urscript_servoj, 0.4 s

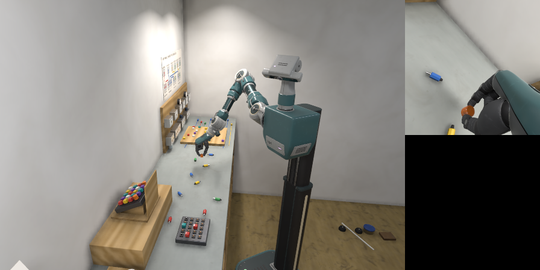R joints 36 119 -85 132 14 -25 94, 281 -443 102, 0 0 -100, 94 -33 0, 5, tips 15 32 124, 16 60 125, 6 45 63, -11 42 56, -22 42 51. Torso joints 777. Base. Camera 907 940 866, -38 -84 -39, -91 42 0
servoj([0.6291, 2.0836, -1.4757, 2.3066, 0.2499, -0.4338, 1.6389])
rq_move(241)
set_thumb([0.015, 0.032, 0.124])
set_index([0.016, 0.060, 0.125])
set_middle([0.006, 0.045, 0.063])
set_ring([-0.011, 0.042, 0.056])
set_little([-0.022, 0.042, 0.051])
set_torso([0.777])
set_base([0.000, 0.000, 0.0000])

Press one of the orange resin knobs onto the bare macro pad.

servoj([0.4957, 1.8777, -1.1793, 2.3657, 0.4129, -0.5966, 1.4195])
rq_move(255)
set_thumb([0.017, 0.049, 0.118])
set_index([0.018, 0.044, 0.119])
